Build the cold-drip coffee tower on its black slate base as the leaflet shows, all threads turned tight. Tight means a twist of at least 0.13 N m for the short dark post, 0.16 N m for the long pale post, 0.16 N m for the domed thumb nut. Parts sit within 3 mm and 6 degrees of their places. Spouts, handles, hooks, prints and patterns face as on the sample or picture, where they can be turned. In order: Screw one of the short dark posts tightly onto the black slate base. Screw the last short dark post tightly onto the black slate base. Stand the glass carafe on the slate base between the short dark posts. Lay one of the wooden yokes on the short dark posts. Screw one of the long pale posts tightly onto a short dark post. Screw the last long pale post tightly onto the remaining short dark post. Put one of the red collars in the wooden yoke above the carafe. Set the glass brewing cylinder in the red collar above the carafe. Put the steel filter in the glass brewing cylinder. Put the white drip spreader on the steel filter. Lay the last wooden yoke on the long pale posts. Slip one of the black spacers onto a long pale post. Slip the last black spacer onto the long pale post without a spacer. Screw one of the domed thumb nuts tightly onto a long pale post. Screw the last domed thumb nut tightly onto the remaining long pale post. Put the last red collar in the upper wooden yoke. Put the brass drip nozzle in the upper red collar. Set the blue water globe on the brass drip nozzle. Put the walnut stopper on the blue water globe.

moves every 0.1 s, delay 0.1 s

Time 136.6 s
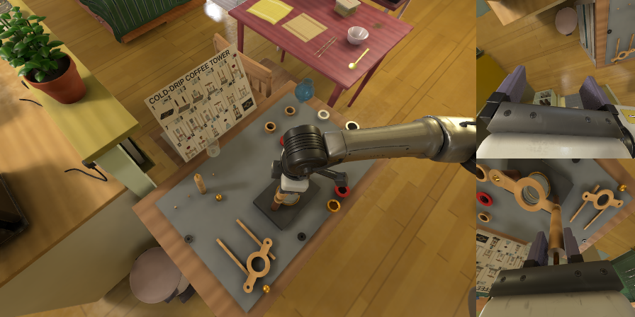C563 R533638304500600500500500400029e614580301 L371565245500600500597500526094e370529164 E485563

R500500500500446500500e500492502
R500500500500447500500
R500500500500447500500
R500500500500446500500
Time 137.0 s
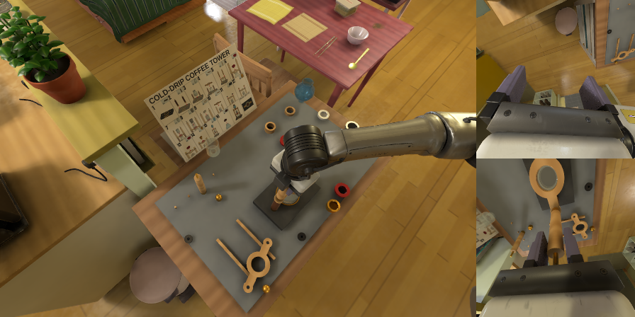C563 R533638304500600500572500430029e613577302 L371565245500600500597500526094e370529164 E485563

R500500500500446500500e499492502
R500500500500446500500
R500499500500446500500
R500500500500447500500
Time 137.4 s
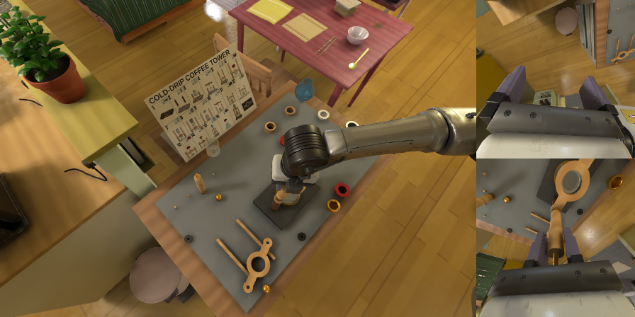C563 R533638304500600500600500502029e613574302 L371565246500600500597500526094e370529164 E485563

R500500500500447500500e497492502
R500500500500446500500
R500499500500446500500
R500500500500447499500
